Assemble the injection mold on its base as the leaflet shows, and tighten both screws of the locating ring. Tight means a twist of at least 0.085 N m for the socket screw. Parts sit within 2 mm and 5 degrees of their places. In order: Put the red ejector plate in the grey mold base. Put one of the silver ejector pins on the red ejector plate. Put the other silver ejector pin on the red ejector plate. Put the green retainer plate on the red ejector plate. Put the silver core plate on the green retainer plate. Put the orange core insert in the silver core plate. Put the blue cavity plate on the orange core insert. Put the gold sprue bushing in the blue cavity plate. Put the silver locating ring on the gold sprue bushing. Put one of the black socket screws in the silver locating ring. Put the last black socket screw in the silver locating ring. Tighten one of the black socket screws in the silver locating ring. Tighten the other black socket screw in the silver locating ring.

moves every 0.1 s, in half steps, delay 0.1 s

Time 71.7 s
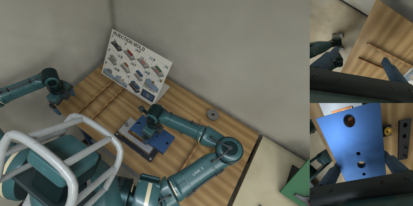C558 R516728344500600499559500581100e578660304 L409721379500600501536499593110e345677340

R443502518e458494547
R469510510e475502527
R489506506e489504512
R499496503e496496501
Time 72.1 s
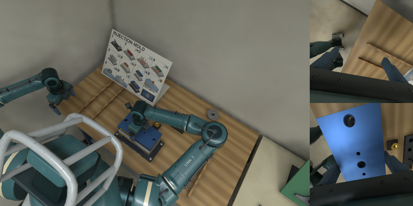C558 R503731348500600500559500581100e568659315 L409722379500600501536499593110e345677340

hold
hold
R501494502
R499500503
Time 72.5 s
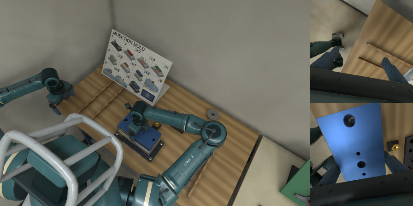C558 R503731349500600500559500581100e568659316 L409722379500600501536499593110e345677340

R498508501
R497514499
R499516498
R500516500
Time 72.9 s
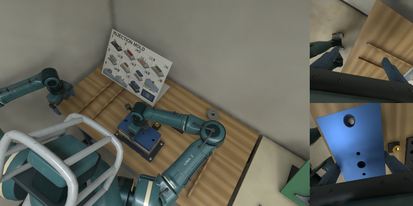C558 R502734349500600500559500581100e568660316 L409721379500600501536499593110e345677340

R500516500
R500514500
R499504498
hold
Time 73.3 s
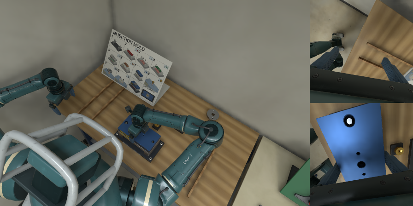C558 R503739349500600500559500581100e568663318 L409721379500600501536499593110e345677340

hold
R500502500500500500510
hold
hold
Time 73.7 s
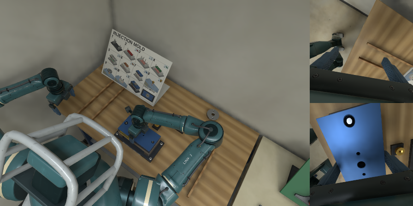C558 R503740349500600500559500581106e568663318 L409721378500600501536499593110e345677340

hold
R501498497
R501478497
R505458503500498500460
R523448520500492500460e510474480
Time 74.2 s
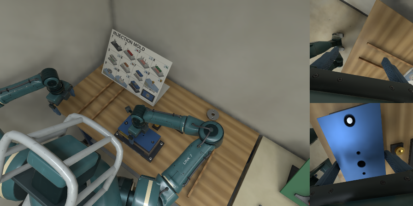C558 R503738349500600500559500581110e568663317 L409722378500600501536499593110e345677340

R549452541499486498460
R579464570503480497460
R582492568500474500460
R578510568500474500500
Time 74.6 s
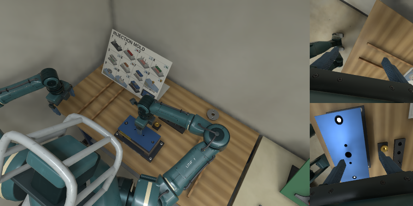C558 R512729357500600500551500586079e571660312 L409721378500600501536499593110e345677340

R572524563500476500500
R549552543501484497500e502524506
R523576520e497528511
R504572505502498499500e497528511
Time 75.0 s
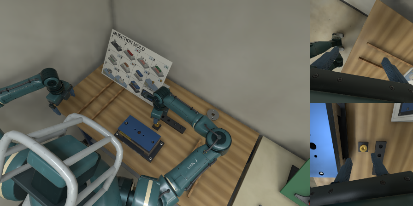C558 R527734369500600500536500593048e574665312 L409722378500600501536499593110e345677340

R500548500
R500524500
R500508500500500500500
hold
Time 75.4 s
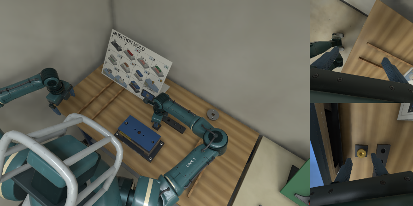C558 R527745370500600500535500594048e573670313 L409721378500600501536499593110e345677340

hold
R500520500
R500538500
R500544500
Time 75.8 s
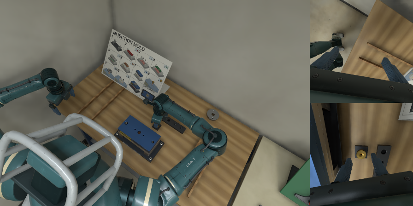C558 R527748370500600500535500594048e573670314 L409721378500600501536499593110e345677340

R498536501
R499522498
hold
R500500500
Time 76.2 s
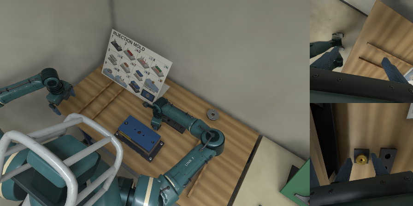C558 R527755370500600500535500594048e572674315 L409721378500600501536499593110e345677340

R500500500500500500460
R500500500500500500460
R500500500500500500460
R500500500500500500467
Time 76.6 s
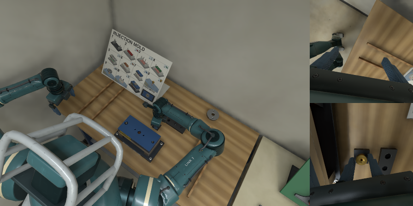C558 R527755369500600500535500594029e573674315 L409721378500600501536499593110e345677340

hold
hold
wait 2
R500478500
R497454497
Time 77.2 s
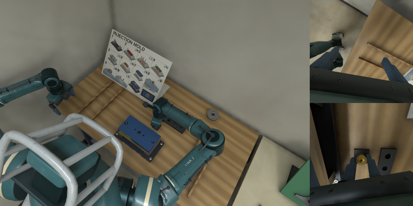C558 R527755369500600500535500594026e573674315 L409721378500600501536499593110e345677340

R486428490500496500500e501460491
R477412480500492500500
R468406470500490500500
R459410465498488501500
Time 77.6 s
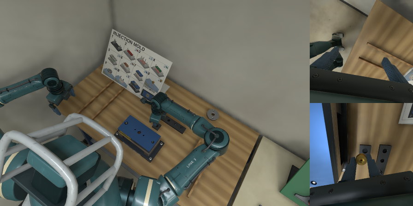C558 R524738367500600501531499595026e573667313 L409721378500600501536499593110e345677340

R448426455498484501500
R437448446498480501500e484464503
R431474442499478498500
R432494444500480500500
